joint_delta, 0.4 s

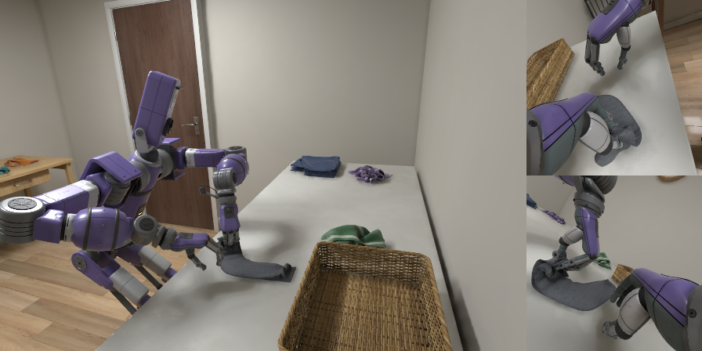R joints 86 100 -71 137 27 -21 60, 460 -275 853, 38 14 -91, 85 33 41, 36, tips 15 21 125, 21 72 125, 4 73 125, -13 73 121. L joints 125 9 -91 95 83 -72 24, 457 -116 837, -14 27 -95, -43 85 31, 0, tips 15 -34 125, 21 -49 125, 6 -49 125, -12 -47 121. Torso joints 289. Base. Camera 838 -1069 1393, -23 93 -30, 97 23 -5

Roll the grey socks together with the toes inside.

R500500500500500501500501t500500500r500500500 L507432493396543447457500t505457477i496525487m499511493r500499500 B500500500
